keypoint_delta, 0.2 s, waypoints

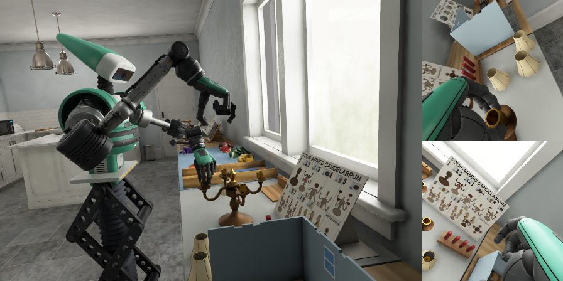R 13 74 799, -1 100 0, 98 1 21, 40, tips 15 9 117, 15 85 118, 6 43 74, -10 40 66, -22 39 59. L -59 342 1081, 0 100 0, -44 0 90, 20, tips 18 -30 124, 24 -65 125, 6 -65 124, -10 -40 59, -21 -39 54. Base. Camera 538, -1 16 99, 100 8 0

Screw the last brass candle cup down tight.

R500500500497500499505499501t500500500i500499500m500501500r500500500l500500500 L501499499523501486479500511t499474490i498514495m500510496r500498497l500500498 B500500500
